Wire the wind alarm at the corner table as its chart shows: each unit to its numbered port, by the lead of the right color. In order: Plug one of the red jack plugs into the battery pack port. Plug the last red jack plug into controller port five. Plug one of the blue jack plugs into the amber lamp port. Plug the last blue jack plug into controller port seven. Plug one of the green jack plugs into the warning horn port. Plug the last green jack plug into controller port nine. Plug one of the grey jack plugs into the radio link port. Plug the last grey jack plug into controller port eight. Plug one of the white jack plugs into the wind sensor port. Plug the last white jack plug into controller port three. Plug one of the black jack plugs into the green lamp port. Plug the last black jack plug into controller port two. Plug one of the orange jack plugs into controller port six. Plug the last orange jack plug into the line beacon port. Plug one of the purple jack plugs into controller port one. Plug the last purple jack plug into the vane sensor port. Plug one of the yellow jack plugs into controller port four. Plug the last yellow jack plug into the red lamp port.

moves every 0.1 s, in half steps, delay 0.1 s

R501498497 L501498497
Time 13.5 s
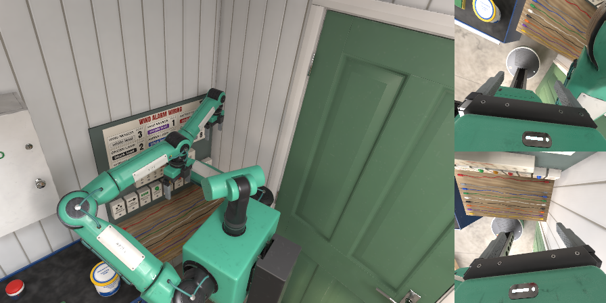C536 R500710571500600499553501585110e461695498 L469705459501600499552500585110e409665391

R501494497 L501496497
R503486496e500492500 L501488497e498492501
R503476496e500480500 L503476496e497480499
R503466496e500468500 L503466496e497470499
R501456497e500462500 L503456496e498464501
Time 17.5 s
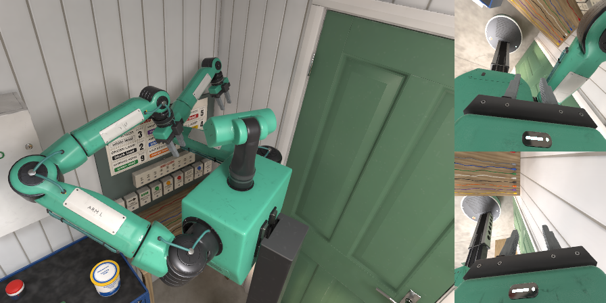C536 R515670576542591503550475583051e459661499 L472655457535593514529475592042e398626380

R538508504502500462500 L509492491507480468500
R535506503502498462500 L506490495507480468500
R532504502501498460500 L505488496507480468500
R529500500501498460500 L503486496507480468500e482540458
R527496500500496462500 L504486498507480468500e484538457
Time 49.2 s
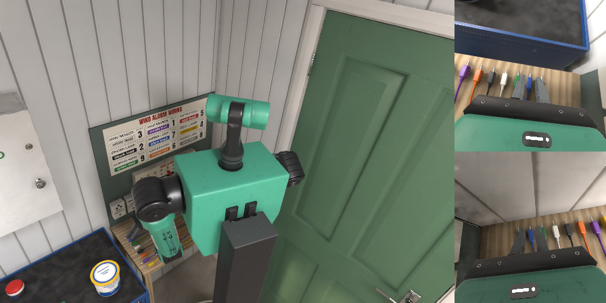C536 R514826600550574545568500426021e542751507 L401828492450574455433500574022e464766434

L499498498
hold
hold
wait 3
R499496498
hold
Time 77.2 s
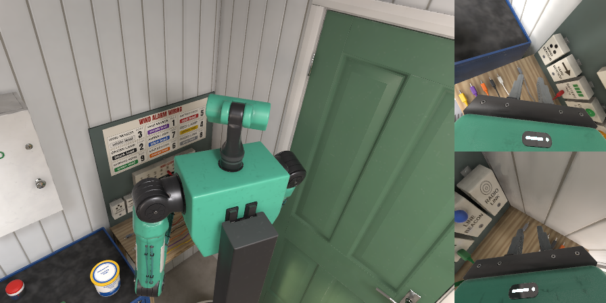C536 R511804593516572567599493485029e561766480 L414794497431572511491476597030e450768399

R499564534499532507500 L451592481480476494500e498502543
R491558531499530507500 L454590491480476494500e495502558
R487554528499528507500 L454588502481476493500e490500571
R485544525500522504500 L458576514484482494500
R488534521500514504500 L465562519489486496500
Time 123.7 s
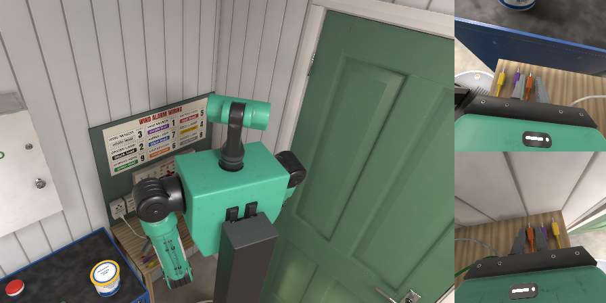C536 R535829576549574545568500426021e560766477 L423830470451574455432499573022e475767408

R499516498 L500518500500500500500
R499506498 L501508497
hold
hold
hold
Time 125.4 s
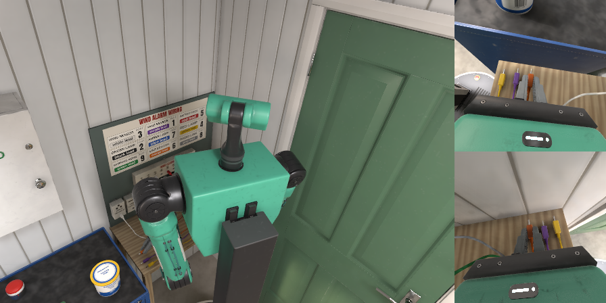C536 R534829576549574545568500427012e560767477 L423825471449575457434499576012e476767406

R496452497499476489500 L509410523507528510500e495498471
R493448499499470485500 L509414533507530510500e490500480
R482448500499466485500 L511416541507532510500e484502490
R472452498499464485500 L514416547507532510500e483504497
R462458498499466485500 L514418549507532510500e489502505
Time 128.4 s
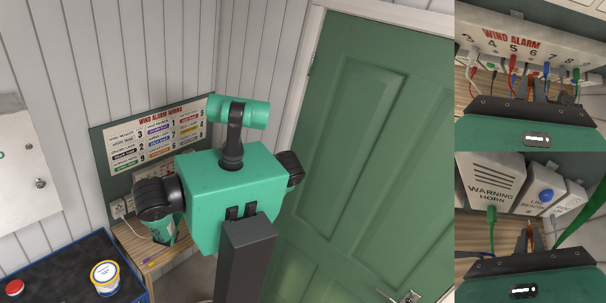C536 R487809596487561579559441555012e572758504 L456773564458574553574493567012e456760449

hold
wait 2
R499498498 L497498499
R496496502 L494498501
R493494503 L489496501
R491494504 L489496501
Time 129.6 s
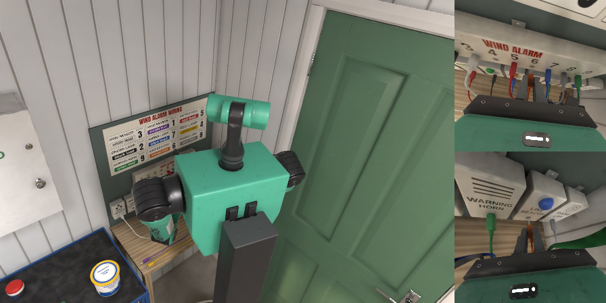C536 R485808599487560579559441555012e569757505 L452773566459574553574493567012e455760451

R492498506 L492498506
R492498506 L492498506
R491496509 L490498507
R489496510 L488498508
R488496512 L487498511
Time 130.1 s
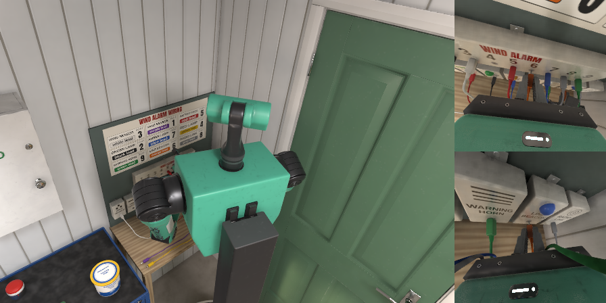C536 R483808600487561578559441555012e567756507 L451773568459574553574493567012e454759453

R488496512 L487498511
R486496513 L485498511
R484496517 L483498515
R481496520 L482498518
R481496520504498503500 L480498518
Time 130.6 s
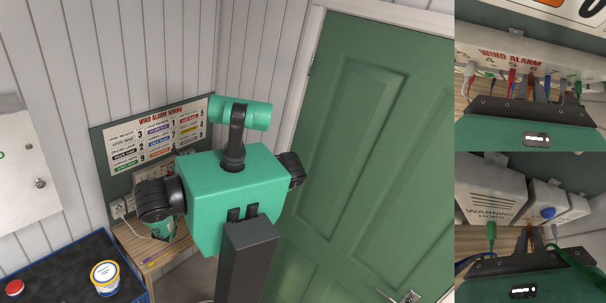C536 R482808602488561578559441555012e564755508 L450773569459575552574493567012e453758454

R483496519 L482498518
R481496520
hold
hold
R487496515 L485498511
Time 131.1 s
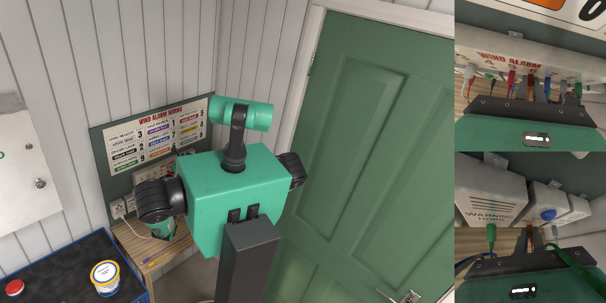C536 R482808602488561578560441555011e562755508 L449773570460576551573493567012e453758455

R493496508 L492498506
R498496501 L497498499
R501496497 L502498495
R502496495 L501498493
L501498493
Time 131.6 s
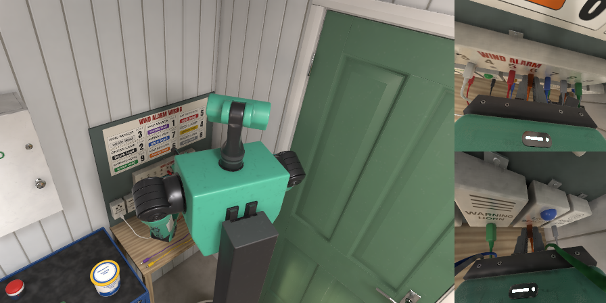C536 R482808602487561579560441555011e565756507 L449773570459574553573493567012e454758454

R500496496
hold
hold
hold
L500496496
L500496496500500500500
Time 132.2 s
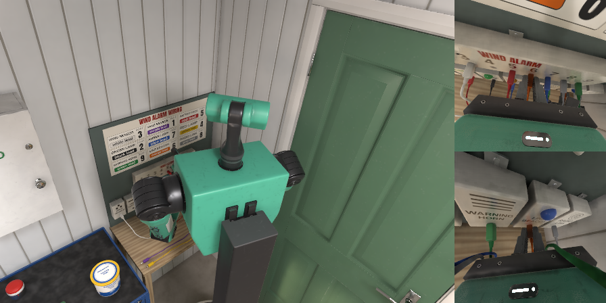C536 R482808602486560579560442555011e566756507 L449773570459574553574493567012e454759453

hold
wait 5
R502496495500500500510 L500498496500500500510
hold
hold
R501498497
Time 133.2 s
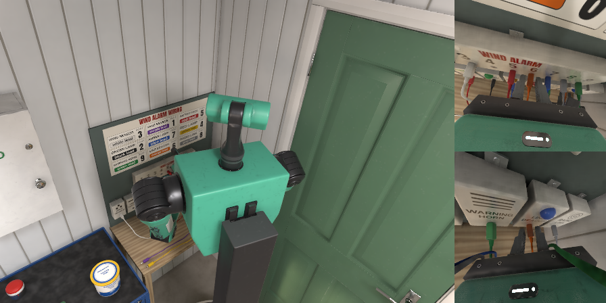C536 R482808602486560579560442555021e566756507 L449773569459574553574493567022e454759453

R499498498 L501496497
R499494494 L506488490
R500490487 L515478480
R504486480 L519466471
R504482476 L523458465
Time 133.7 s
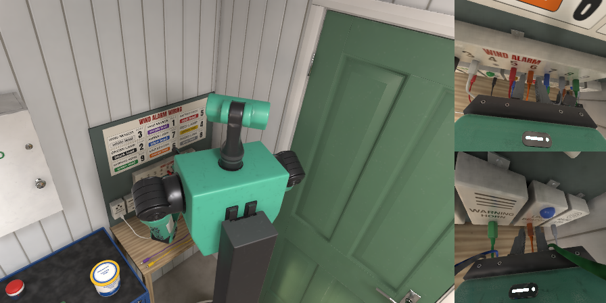C536 R482807600486560579559442555021e567756506 L451770567459574553574493567022e454759452

R505478473 L526454457
R504476471 L528456447
R504474467 L524468435501496502500
R504472462 L517482425502490504500e510516460
R506470462 L512494419503484505500e510518451
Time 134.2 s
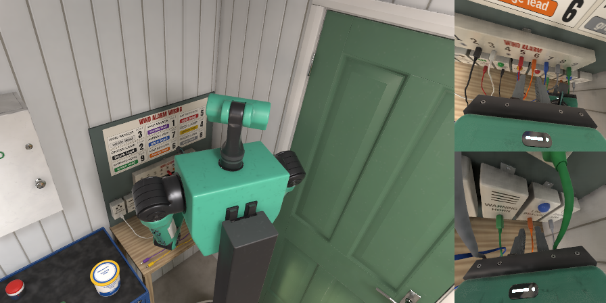C536 R484801593486560579560442555021e571758503 L458760554458574553573493568022e459762446

R507470459500502500500 L509500416504478505500e515516448
R511472459501508502500 L509504416507474505500e521514446
R517476461503514505500 L509504416507470505500e523512447
R527484465503522510500 L508504414507468505500
R538494468502528513500 L504504416507470505500
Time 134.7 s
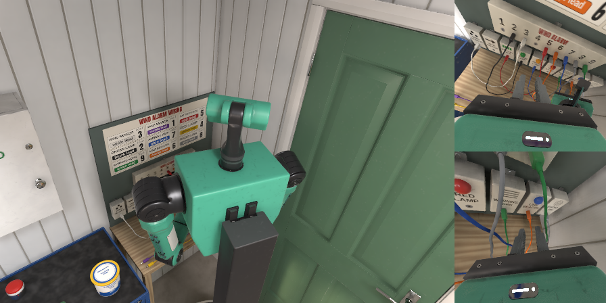C536 R487795583490559580565443550021e576761497 L461760532444569546556492582022e463766431

R544504477500532513500 L496510418507470505500e529506440
R547512482501534515500 L484518421506468504500e542504431
R549516486502536514500 L468526429507468501500e531502436
R549518487502536514500 L454534436507470501500
R548516488501534515500 L446536444505470502500
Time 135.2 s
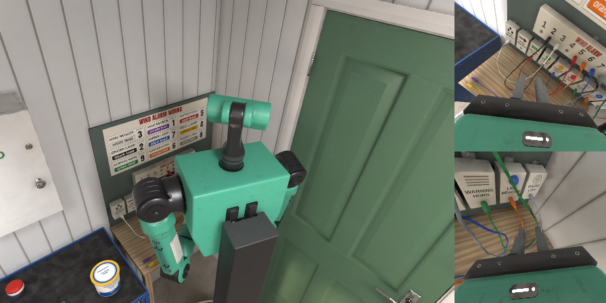C536 R500797578507559581584453527021e576765486 L457765512431565532532487594022e471768414

R549518486501534515500 L445538444504468500500
R549518486502534514500 L446538444504468498500e528494458
R549518486502536514500 L448538443503470496500e536492459
R549516486501536515500 L451536444503470496500
R550520485501534515500 L449538445502468495500
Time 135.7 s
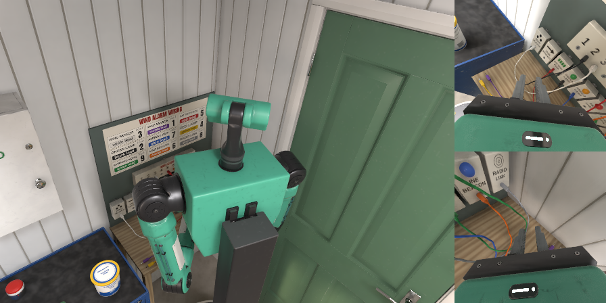C536 R513803575523561576594467498021e575767478 L442775497425565514504483599022e475767402

R549518486502534514500e498504481 L451542444501468493500
R548518484501534515500 L455546444499470494500
R547518486501534515500 L466552443499470494500
R546520485501534515500 L478556444498470492500
R548522484501534515500 L487562444497470493500
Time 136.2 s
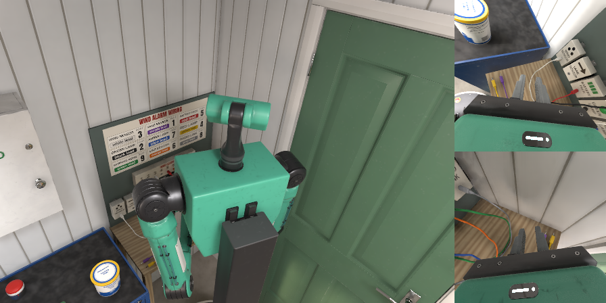C536 R526808572536565567593480468021e574768471 L431788483428569493475484596022e477766396

R544522486501534515500 L491564444494472492500e513496494
R540526490502534513500 L494566445494472492500e511496495
R533530491502534513500 L495564447494470492500e499500498
R523534493501534515500 L496566451493470490500e498500505
R515532495501534515500 L495568458494472492500e496502511
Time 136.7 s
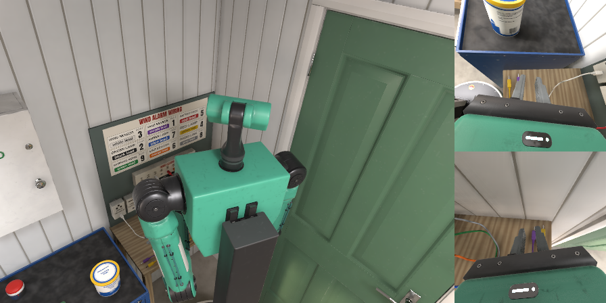C536 R537816569546570554580493441021e570769467 L429806469438573471449492586022e481765394

R509530496502528513500 L496568469494474492500e491506518
R505528497502520508500 L496564478494478492500e490506525
R504524500500512504500 L495554485496484495500e494504525
R503518501 L497546493496490497500e497502521
R503514501501502502500 L497536495e495504513
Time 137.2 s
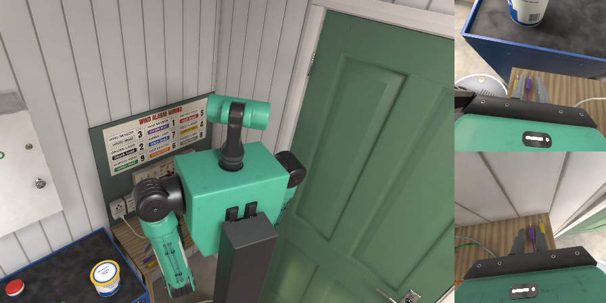C536 R538824569550574545567499426021e564768469 L428823462449574455433499574022e479766398

R502510499 L498524496e495502507
R502504499 L499512498502500499500
hold
hold
R499500498 L499500498
R500510500500498500500 L498512501
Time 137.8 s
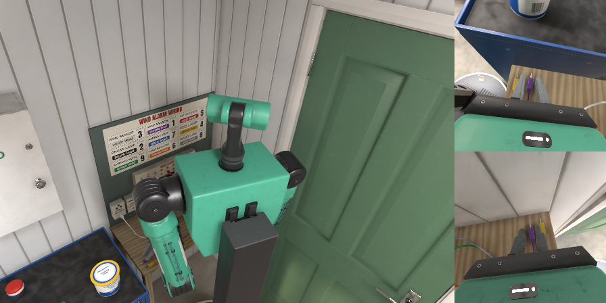C536 R539826569550574545567500426021e564768469 L427827462451574454432500574022e478766400

R501522502 L497526504
R503530501 L499532503
R502530499 L501530502
R501520497 L500520500
R501508497 L499510498
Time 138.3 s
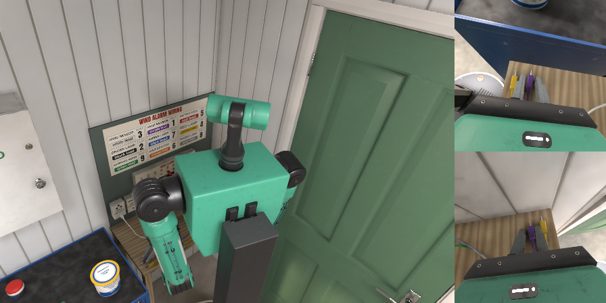C536 R539832570549574545568500426021e563768471 L427834463451574454432500574022e477766402

hold
hold
hold
R499498498500500500478 L500498500500500500478
hold
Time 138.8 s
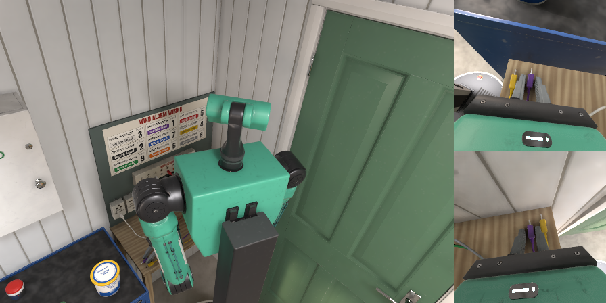C536 R539833570549574545568500427021e563768471 L427835463451574454432500574022e477766403

hold
hold
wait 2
R499480498 L501492497
R498458496500498500500 L501484497
R496434495499494503500e517504485 L502476499
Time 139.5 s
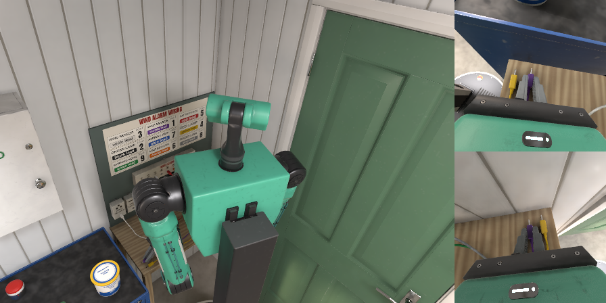C536 R538831570549574546568500427012e563768471 L427834463451574454432500574012e477766403

R494418492499490503500e524504484 L502472499503502501500
R485406492500482504500 L503466501504508503500
R472402493502476504500 L502460504504516505500
R457404494502472504500 L499454507508524507500
R446410493501470506500 L495450509511530508500e483496451
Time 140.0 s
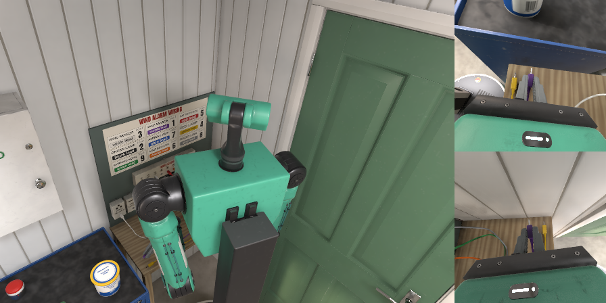C536 R534808568539576552578502438012e569769465 L427825464446574461439496579012e478766398

R436412491501468506500 L493450517511532510500e475496452
R432414488501468506500 L490452525510534511500e472498460
R429420481501468506500 L486456536508534512500e467500474
R427430468499470507500e494500505 L485462543507534510500e460502481
R424442452499470507500e494500496 L483466548507536510500
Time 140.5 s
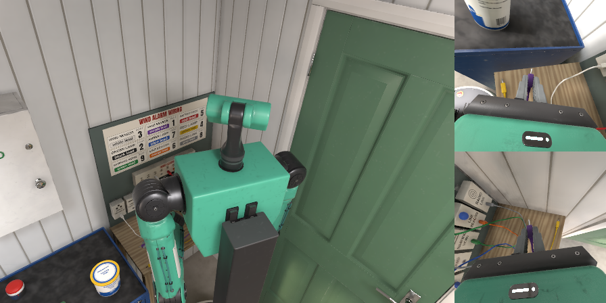C536 R517786565518577561593508463012e569769466 L425813471431571486466484593012e472765387

R424452439501468506500 L481470549507536510500
R423456433501468506500 L480472547504536509500
R423458433501468506500 L481472549502536508500
R422458433499468507500e487500491 L482472551501538506500
R422460433499468507500e486500493 L482472551500538504500
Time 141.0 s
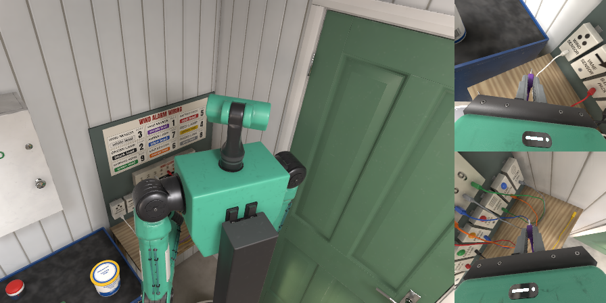C536 R496773548496577563599513491012e567769462 L420805485426565513499480598012e460766385

R424460434499470507500e482500495 L484474550499538503500
R423460433501470506500 L484474550497536504500
R422460433501468506500 L484476550496536502500
R415464439499468507500 L484482550496538500500e431494513
R408478456499468507500 L481494549495538498500e427492515
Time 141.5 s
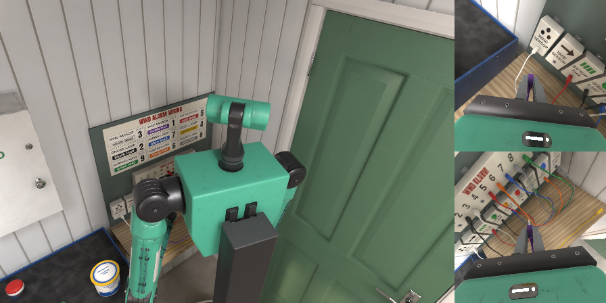C536 R475763531474576559596518519012e561768460 L415799498433564536533482593012e446766386

R398492471499468507500 L479506548494536496500e430490516
R395502484499468507500 L480518547493536495500e431488518
R392506492500468509500 L485524543493536495500e430484516
R393508494500468509500e459486549 L488526535493536495500
R395510495500468509500e467482575 L490524529494532492500
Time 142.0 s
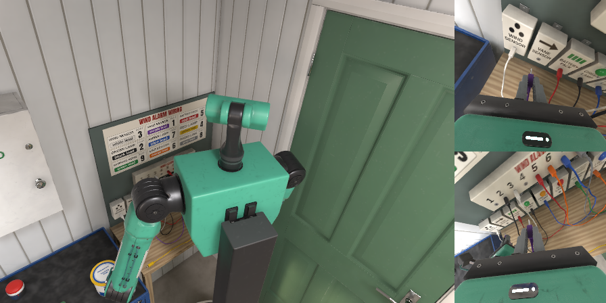C536 R447762525454574548586524546012e550766466 L410804511450569552561486578012e427763390

R399514502501470506500e469478584 L488520526495524494500
R406520512501474506500e470472590 L489518523496516495500
R420524518498480505500e468470573 L492516520499510498500
R439526525497488504500e470474548 L493512514
R456522523499494503500e477478540 L496508511500500500500
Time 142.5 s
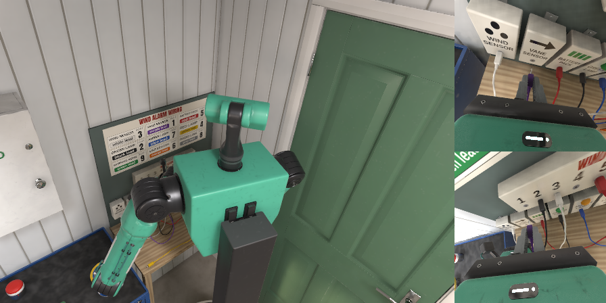C536 R421767527441572536572527564012e541760485 L406809517462573557573486567012e416759394

R471516518e486480544 L497506508
R488508512e495486531 L500502504
hold
hold
hold
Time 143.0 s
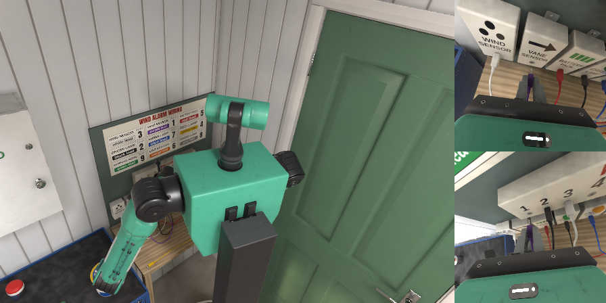C536 R415771531439571535570528565012e537756493 L405811519462573557573486567012e416759396

hold
hold
R504500500
hold
hold
hold
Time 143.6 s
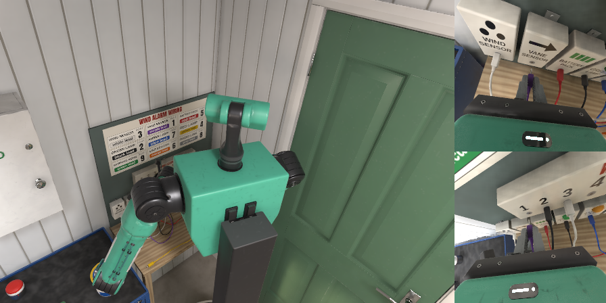C536 R416771531439571535570528565012e537756493 L405811519462573557573486567012e416759396

R503498501 L500498500
R501496506 L497498504
R501496511 L495498507
R501496511 L493498508
R501498511 L495498507
R498498510 L494498505
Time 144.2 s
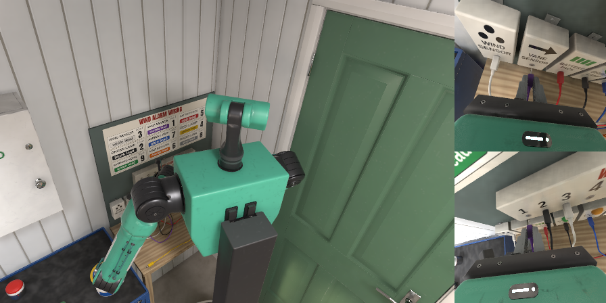C536 R415771532439572535570528566012e537756494 L404811520462573557573486567012e415759398

R495496509 L495498507
R495496507 L495496507
R495498507 L495496507
R495498509 L495498507
R496498511 L493498508
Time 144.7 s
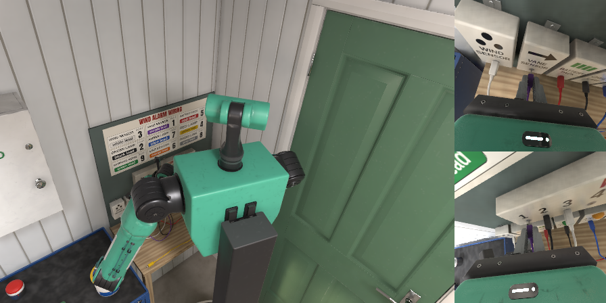C536 R413770535439572534570528566012e535754495 L402811522462573556573486567012e414759399

R493498512 L492498511
R492498515 L488498512
R493498514 L488498512
R490498516 L487498515
R487498519 L484498519
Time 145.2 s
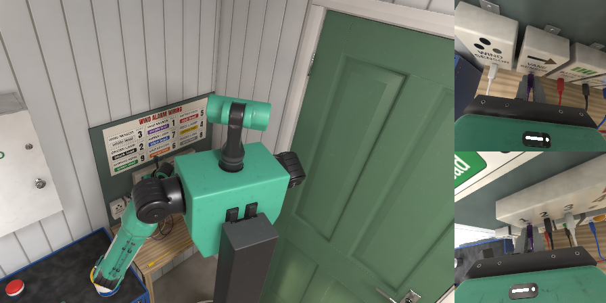C536 R412770536440572534570528566012e533753496 L401811523463574556573486567012e414759401

R485498520 L483498519
R489498519 L485498516
R485498520 L483498519
hold
R486498522
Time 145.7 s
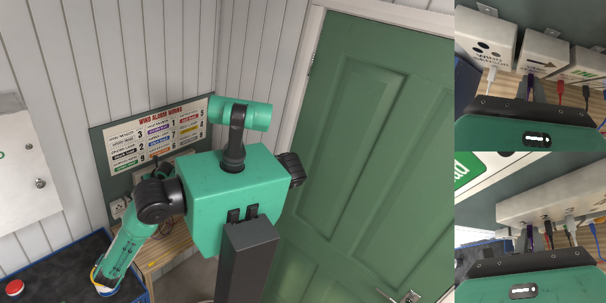C536 R411770536440573534570528566012e532752497 L400811524463574556573486567012e413759403

hold
hold
R490498516 L489498514
R496498511 L493498508
R502500504 L499498503
R506500499 L503498496
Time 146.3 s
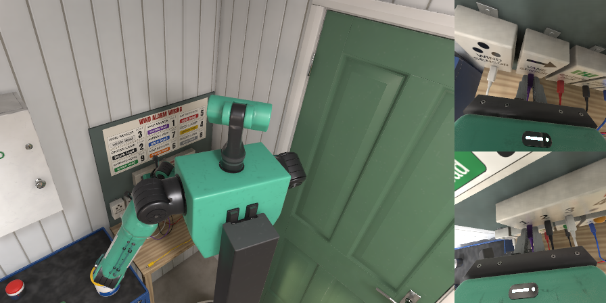C536 R411770537440573534570528566012e532753497 L400811524463574556573486567012e413759402

R506498499 L505498496
R506498499
hold
hold
R506498499500502500510 L505498497500500500510
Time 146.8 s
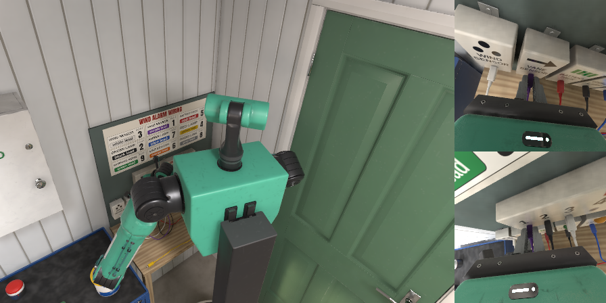C536 R411771537439571534570528566012e534754496 L400811524462573557573486567012e414759401

hold
hold
hold
R508490494 L503494496
R519478489 L505490491
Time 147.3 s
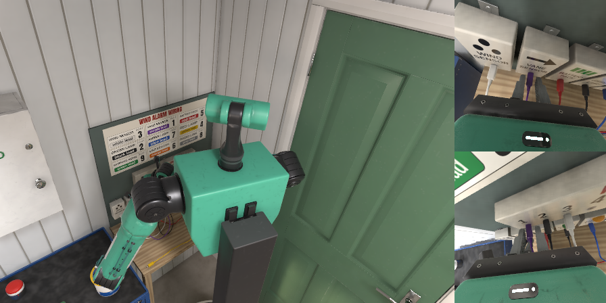C536 R412771536439571535571528565022e534754495 L401811524462573557573486567022e414759401

R535462481502502499500 L511482486
R553446472502504499500e526512499 L516476481
R572446470501512497500e534516493 L516468477501496502500
R589460473500520496500 L516464473502490504500
R602478478500526496500 L518460469504482505500e524508482
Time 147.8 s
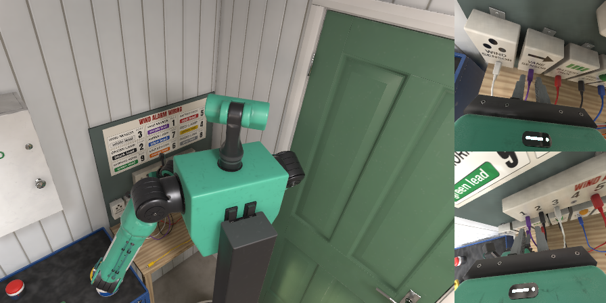C536 R423761531441572538573527562022e540757494 L403806520461573556572486568022e415759397

R612492484499530494500 L521456465507474505500
R616502487499532494500 L521456461507468505500
R616504487501532493500 L522460458505466506500
R616506487501532493500e560520467 L524470453505464506500
R615506489501532493500 L529484449507464505500
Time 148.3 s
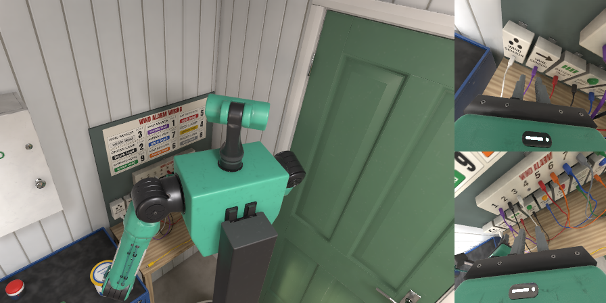C536 R451758527456574551588523541022e555764484 L408796510446568549555485582022e426763392

R615512498498532492500 L530500446508464503500e567512483
R611520514498532492500 L530514446506464504500e564508485
R603530535501534493500 L528522447505464502500
R594540553501534493500 L528524447504464500500
R586544563501532493500e542500500 L528524447504464498500
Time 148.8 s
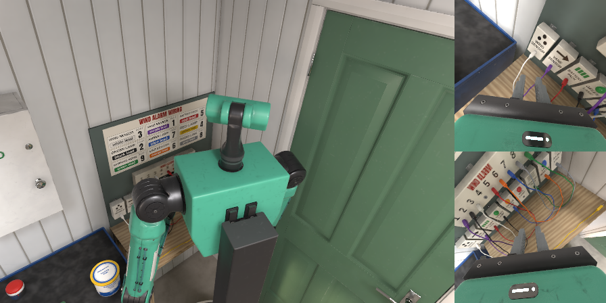C536 R479763529477576560597518514022e571767477 L415796497431564532526481595022e444766387

R582544565501532493500e536498505 L528526447503464496500
R580542566501532493500e531496505 L530528446500464496500
R579542562499532494500e526496503 L530526446499464494500
R580542561499532494500e522496505 L531526445498464492500
R580544561501532493500e519496507 L531528445496464491500
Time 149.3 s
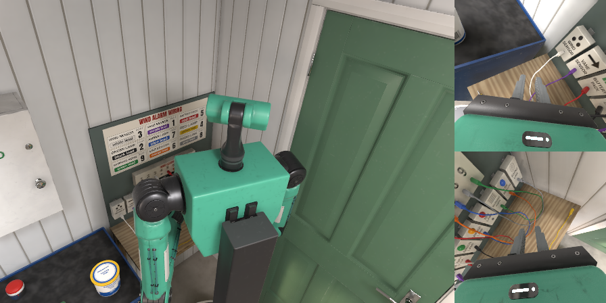C536 R501775547500577563598513485022e581767477 L422804483426567509493479598022e461766385

R580544561501532493500e517496507 L531528445496464491500
R580548557501530493500e514498507 L531526445494466492500
R580554542501530493500e515498499 L531528445493466490500
R582564523501532493500 L531530445493466490500
R579572509501532493500 L527534449491466491500
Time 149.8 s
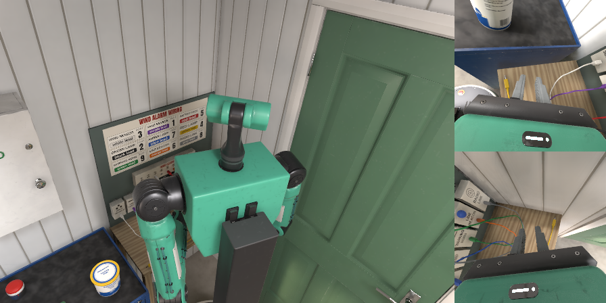C536 R522789562523577560590507458022e586766478 L430811469433572483461485591022e474765386

R577578499499532494500 L521540457489466490500
R572580497499530494500 L514540469489468490500
R562582499502528495500e499502489 L508540480491472491500e500506533
R548584499502526495500e490502498 L503536488493480495500e483510526
R529578500500520496500e480504505 L498532492496488495500
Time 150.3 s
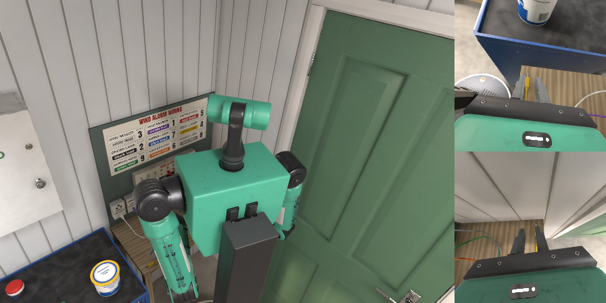C536 R542810564543575551575502434022e587766473 L436821459448574458435497576022e482764392

R513566500499512498500 L497526493
R505550502 L496520497
R503530501500502500500 L498512496
hold
hold
